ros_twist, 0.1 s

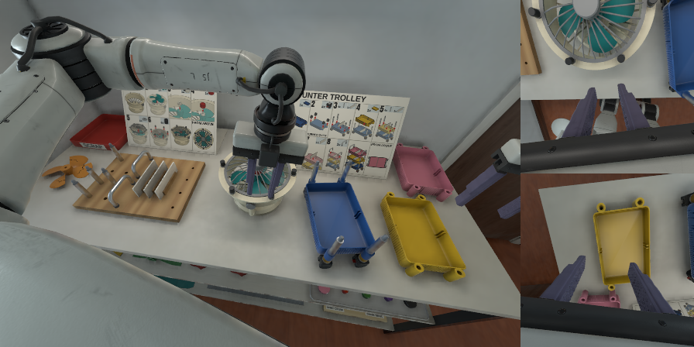R 588 -356 198, 0 0 -100, 0 100 0, 75. L 405 141 227, -5 11 -99, 31 -94 -12, 38. Base. Head 23 48. Camera 143 31 599, 62 26 -74, 39 -92 0

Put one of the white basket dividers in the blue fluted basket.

right_twist: {linear: {x: 0.000, y: 0.000, z: 0.000}, angular: {x: 0.00, y: 0.00, z: 0.00}}
right_gripper: {position: 0.075}
left_twist: {linear: {x: 0.014, y: 0.208, z: -0.054}, angular: {x: 0.02, y: -0.21, z: 1.74}}
left_gripper: {position: 0.038}
cmd_vel: {linear: {x: 0.000, y: 0.000}, angular: {z: 0.00}}
head: {pan: 0.00, tilt: 0.00}
